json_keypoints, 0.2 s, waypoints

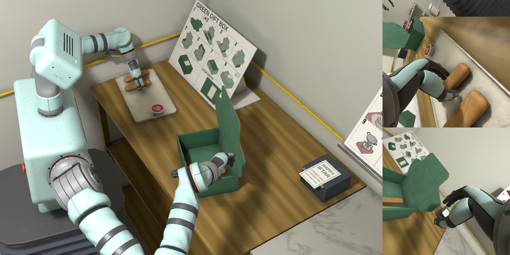R 462 -192 236, 35 23 -91, 75 51 42, 40, tips 12 13 105, 18 66 105, 4 66 105. L 375 546 21, 15 13 -98, -15 98 11, 39, tips 13 -14 105, 18 -65 105, 3 -66 105. Base. Camera 65 -1131 1372, 22 69 -69, 95 -32 -2
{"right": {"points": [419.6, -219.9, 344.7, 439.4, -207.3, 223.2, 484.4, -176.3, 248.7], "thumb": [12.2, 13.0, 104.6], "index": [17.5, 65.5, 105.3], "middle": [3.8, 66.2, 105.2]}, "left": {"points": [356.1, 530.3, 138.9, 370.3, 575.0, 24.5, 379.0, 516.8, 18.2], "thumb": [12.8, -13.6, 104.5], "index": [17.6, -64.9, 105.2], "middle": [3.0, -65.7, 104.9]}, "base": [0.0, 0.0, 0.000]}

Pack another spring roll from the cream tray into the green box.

{"right": {"points": [419.6, -219.9, 344.7, 439.4, -207.3, 223.2, 484.3, -176.3, 248.7], "thumb": [12.3, 13.1, 104.6], "index": [17.6, 65.9, 105.3], "middle": [3.8, 65.9, 105.2]}, "left": {"points": [356.1, 528.9, 138.4, 370.4, 571.4, 24.2, 377.9, 521.1, 17.9], "thumb": [12.8, -18.0, 104.5], "index": [17.6, -60.0, 105.2], "middle": [3.0, -61.3, 104.9]}, "base": [0.0, -0.1, 0.000]}
